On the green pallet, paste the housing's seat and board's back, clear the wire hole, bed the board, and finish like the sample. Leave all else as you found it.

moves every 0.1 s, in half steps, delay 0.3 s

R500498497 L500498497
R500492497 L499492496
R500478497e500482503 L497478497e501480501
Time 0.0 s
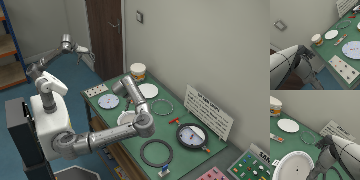C541 R500803554500600500592500540104t509490633i525612635m507613635r489613631e511748463 L407788655500600500408500460104t509510633i525388635m506387635r489387631e317792631

R497462497e500466503 L497462497e500464500
R497454497e500456503 L497452497e500454500
R499458496e500460503 L499458496e500458500
R500468497e500470503 L500468497e500468500
hold
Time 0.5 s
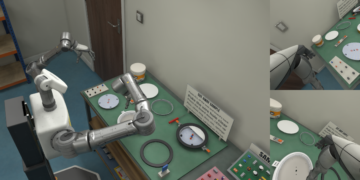C541 R499797554500600500592500540104t509490633i525612635m507613635r489613631e511744463 L407782655500600500408500460104t509510633i525388635m506387635r489387631e317788631

hold
hold
hold
hold
B500501502
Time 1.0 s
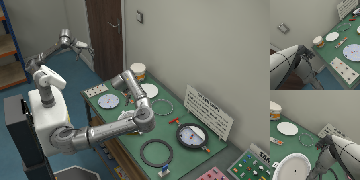C541 R500793554500600500592500540104t509490633i525612635m507613635r489613631e511737464 L407778655500600500408500460104t509510633i525388635m506387635r489387631e317782631

B499509511
B498522527
B497536544
B496546557
B494551564
B494551564
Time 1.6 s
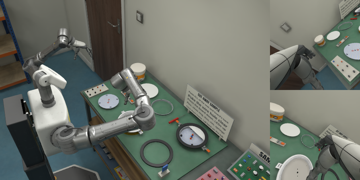C541 R496793560499600500590500543104t509490633i525612635m507613635r489613631e510737472 L400776658499600501410500457104t509510633i525388635m506387635r489387631e310782632

B495546557
B496536545
B498522529
hold
hold
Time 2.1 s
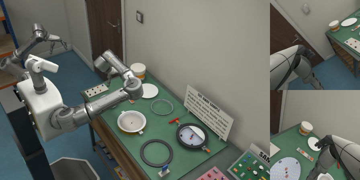C541 R462792609500600499579500562104t509490633i525612635m507613635r489613631e497737523 L347778683501600499421500438104t509510633i525388635m506387635r489387631e267782636

hold
hold
hold
hold
hold
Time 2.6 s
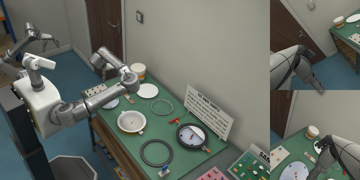C541 R455793616500600500576500566104t509490633i525612635m507613635r489613631e493737533 L337777685500600500424500434104t509510633i525388635m506387635r489387631e257781636

hold
hold
hold
hold
Rt500498500i500503499m500501500
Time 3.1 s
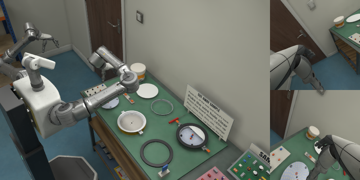C541 R454792617500600500575500566104t509490633i525612635m507613635r489613631e492737534 L336777685500600500425500434104t509510633i525388635m506387635r489387631e257782636

Rt499490496i500513494m500508496r500504498
Rt498480489i500521487m500518488r500514492
Rt498476485i500524482m500524482r500522485
Rt498481486i500518482m500521482r500521483
hold
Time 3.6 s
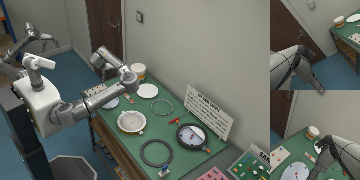C541 R454792617500600500575500566104t508486632i525616633m507615634r489614631e492737534 L336777686500600500425500434104t509510633i525388635m506387635r489387631e257782636

Rr500508492
Rt500499499r500505495
Rr500503497
Lt500502500i500497499m500499500
Lt499510496i500488494m500492496r500496498
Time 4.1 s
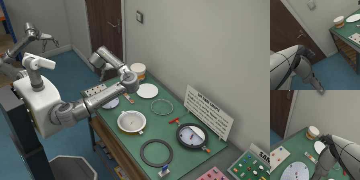C541 R454792617500600500575500566104t506461615i525642612m507642613r489640611e492737534 L336777685500600500425500434104t509510633i525388635m506387635r489387631e257782636

Lt498519490i500478486m500482488r500489494
Lt498523486i500477482m500476481r500480487
Lt498519486i500483484m500479482r500476480
Li500492491r500483485
Li500496495
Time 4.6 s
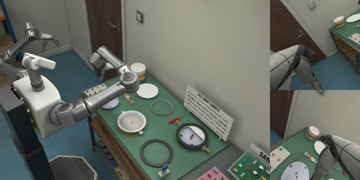C541 R454792617500600500575500566104t506461615i525642612m507643612r488643608e492737534 L336777685500600500425500434104t507520629i525376630m507378630r489382629e257782636

Li500498497r500497497
hold
R499500496
R491508497497496506500e499504504
R482520499496490513500e500502500
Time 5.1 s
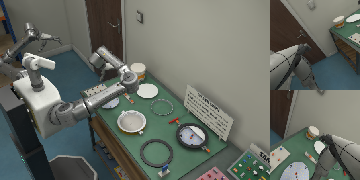C541 R454792617500600500575500566104t506461615i525642612m507643612r488643608e492737534 L336777685500600500425500434104t506539615i525358612m507357612r488358609e257782636

R470530502493486521500e501502499
R459538502492482528500e501510501
R449540503493480538500e503512500
R444540509496480547500e504508496
R442532516502484552500e504510496
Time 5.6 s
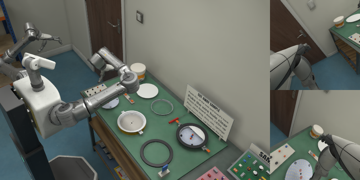C541 R450797617492600496571509570104t506461615i525642612m507643612r488643608e493737534 L336777685500600500425500434104t506539615i525358612m507357612r488357609e257782636

R447520529509490556500e507514493
R459508544518498559500e507516493
R482496561526508559500e507516493
R512484576533520555500e507516493
R550478589539532546500e507516493
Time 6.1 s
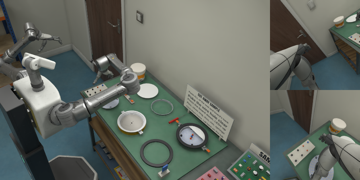C541 R434806621454588490549535580104t506461615i525642612m507643612r489643608e493739533 L336777685500600500425500434104t506539615i525358612m507357612r488357609e257782636

R587478594543544536500e508514489
R624480591544552524500e508516489
R656484578543558514500e506514491
R676490560538562504500
R686496539532564495500e503506494
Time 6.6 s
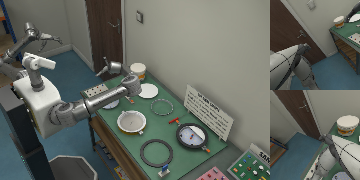C541 R440801644422558524549532581104t506461615i525642612m507643612r489643608e495742531 L336777685500600500425500434104t506539615i525358612m507357612r488357609e257782636

R677496517525560491500e503508497
R660498500520554488500e501506499
R637500489515546487500e500506503
R607500485511536489500e499504504
R572500487506526491500e499502501
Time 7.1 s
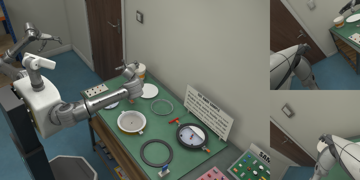C541 R485798661448541575584511553104t506461615i525642612m507643612r489643608e497745528 L336777685500600500425500434104t506539615i525358612m507357612r488357609e257782636

R534500491501514496500e497500506
hold
R500498497
hold
hold
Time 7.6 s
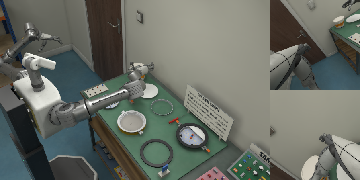C541 R511798659474538589596500528104t506461615i525642612m507643612r489643608e497746528 L336777685500600500425500434104t506539615i525358612m507357612r488357609e257782636

hold
hold
R497496494
hold
hold
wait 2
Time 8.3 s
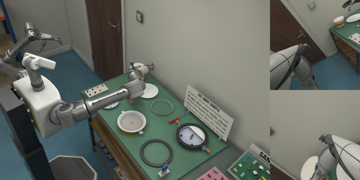C541 R511798659474538589596500528104t506461615i525642612m507643612r489643608e497745528 L336777685500600500425500434104t506539615i525358612m507357612r488357609e257782636

Le511510508
Le521526515
Le528532520
R500502497t500501500i500497503m500497503r500497503 L506498497t500499500i500503503m500503503r500503503e530530521
R500512497t500502501i500499501m500499500r500496504 L520500494t500498501i500501501m500501500r500504504e529518522
R500532497t499512508i500493505m500496502 L542504494500502500500t499488508i500507505m500504502
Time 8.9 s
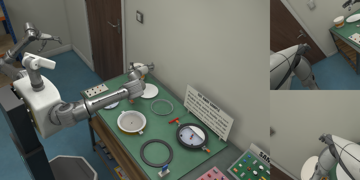C541 R511798659474538589596500528104t506461615i525642612m507643612r489643608e497745528 L336777685500600500425500434104t506539615i525358612m507357612r488357609e259785637

R501556496t500501500i500498502m500498502 L575508492500506500500t500499501i500502502m500502503
R501562496503502500500t499506504i500496503m500498502 L603512492500506500500t499495503i500503502m500502501
R501552496t500495497i500501500m500500502 L622516490501506499500t500505496i500499500m500500501
R500530497m500500501 L627518490501508499500
R499512496 L629518489501508499500m500500501e553436552
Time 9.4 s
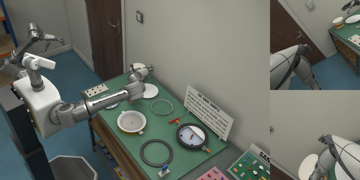C541 R510805659474538589596500528104t506467619i525637616m507639615r489639612e497751528 L345779685500600500423500436104t506532620i525363616m507361615r489361612e266787643

L629518489501508496500t500501499e570446554
L630516490501508496500e587470557
R500498497 L633516490501508496500e609506560
L634518489501508496500e629536557
L633520490500508497500
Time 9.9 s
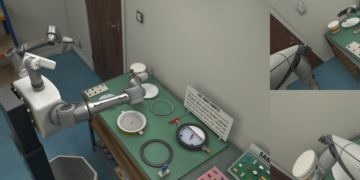C541 R511813659475537590596500527104t506463617i525638616m507639616r489639612e497758529 L378784683498600500419498441104t506537616i525362616m507361616r489361612e278770656

L633516490500508497500
L633516487501508496500
L633518487501508496500
L631518489503508497500
L631518489503506497500
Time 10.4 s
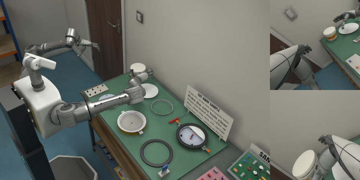C541 R511813659475537589596500527104t506463617i525638616m507639616r489639612e497758529 L412789682498600499415498447104t506536617i525362616m507361616r489361612e311776669

L633518487501506499500
L634518489500508497500
L633518490501508496500
L630518490503508497500
L630518490503508497500
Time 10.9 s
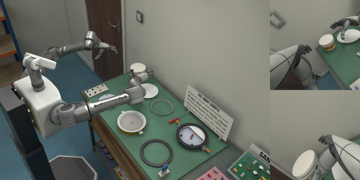C541 R511813659475537589596500527104t506463617i525638616m507639616r489639612e497758529 L447794680499600499412499452104t506536617i525362616m507361616r489361612e345781670

L631518489503508497500
L629518489503506497500
L619516490503506497500
L600514492501506496500
L569510492
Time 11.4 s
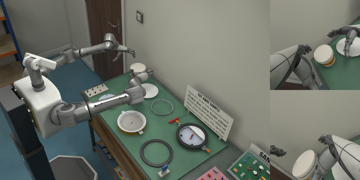C541 R511813658475537589596500527104t506463617i525638616m507639616r489639612e497758529 L482800678499600499409499459104t506536617i525362616m507361616r489361612e376779661

L538506495503502497500
L513502498
hold
L497498500
hold
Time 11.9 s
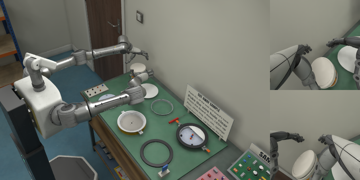C541 R511813658475537590596500527104t506463617i525638616m507639616r489639612e497757529 L505803676499600500407499463104t506536617i525362616m507361616r489361612e397773647

hold
hold
hold
L494498497
R494498500 L494496497
hold
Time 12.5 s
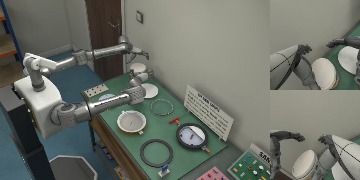C541 R511813658475537590596500527104t506463617i525638616m507639616r489639612e498758529 L506803676500600500407500463104t506536617i525362616m507361616r489361612e398773647

R497496500
L497498497
R499498499i500499501m500498501r500499501 Lt500499501i500501501m500501501r500501501
R496510507t500504502i500495504m500495504r500496504 L497508497t500496503i500504504m500504504r500504504
R492524517i500495505m500495505r500495505 L497520497t499494504i500503502m500502501
R488542533t501505503i500496504m500496504r500495504 L497532497t500500499i500500501m500500501r500501501
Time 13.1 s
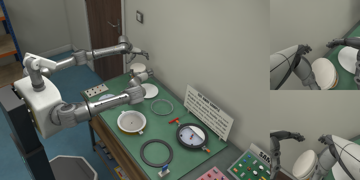C541 R511813659475537589596500527104t506463617i525638616m507639616r489639612e497757529 L506803676500600500407500463104t506536617i525362616m507361616r489361612e398773647

R483556545t500502501i500499500m500499500 L497538497t500499500i500501500m500501500r500501501
R484550548t499509505i500494502m500496501r500499501 L497540497t499490506i500507504m500505502
R485536541t500501502i500499500m500500501 L497536497t500499500i500502501m500502501
R485526536t499504503i500498502m500499501 L497530497i500499500m500500501
R488522535t499508504i500496503m500498501 L497526497
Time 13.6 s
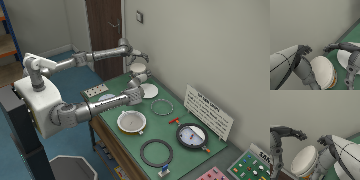C541 R509821665475537589596500527104t506468619i525633621m507633621r489633617e494767536 L506809676500600500407500463104t506533619i525364619m507364619r489364616e397776647

R488520533t500498500i500502500m500501500 L497522497
R489516528i500504498m500501500 L497520497t500502499
R492508517 L497512497
Ri500501499
Rt500499499
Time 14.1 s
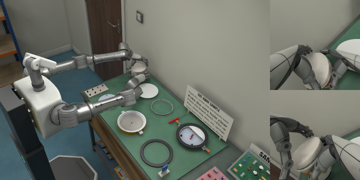C541 R506830676475537589596500527104t507475625i525628624m507631622r489633618e486778545 L506818676500600500407500463104t507530620i525366620m507366620r489365617e397781646

Rt500500501m500499501r500499501 Lt500499502i500500501m500501501r500502501
Rt500505503m500495503r500495504 Lt500496506i500504504m500504504r500505504
Rt501509504m500492506r500492506 Lt501491506i500508506m500507506r500508507
Rt501511504m500490507r500490507 Lt501489504i500510507m500510507r500510508
Rt501506503m500490507r500490507 Lt501490503i500510507m500511507r500511507
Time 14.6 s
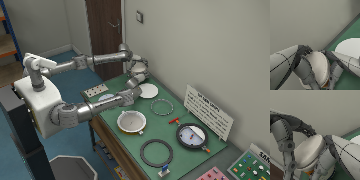C541 R505831678475537590596500527104t506470623i525633621m507632623r489633618e483780548 L506820676500600500407500463104t506531621i525366620m507366621r489366617e396782646

Rt499494498m500489507r500489507 Li500500499m500500499r500503501
Rt499491495m500489505r500489505 Lr500500499
Rt499495497i500498501m500499500r500498500 Lt500497502i500498498
R494496497t499520508i500489505m500495499r500505497 Lt500497501i500502501m500502501r500501500
Rt499538512i499481508m500489500 Lt499482503i500512505m500508503r500504501
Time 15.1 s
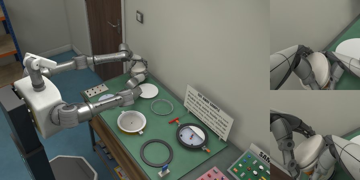C541 R506831679475537590596500527104t507474626i525633621m506617634r489616630e483780548 L506819676500600501407501463104t508517629i525375627m506373627r488375625e397782646

Rt499545509i499478507m500484501r500501499 Lt500463504i499522507m500513504r500506502
Rt497535504m500481501r500494502 Lt500455502i499525506m500515503r501507502
Rt496535503i500487504m500477502 Lt500456502i499524506
Rt496533503r500495501 Lt500455502i498525507m500515504
Rt495534502m500477501r500497501 Lt500455502
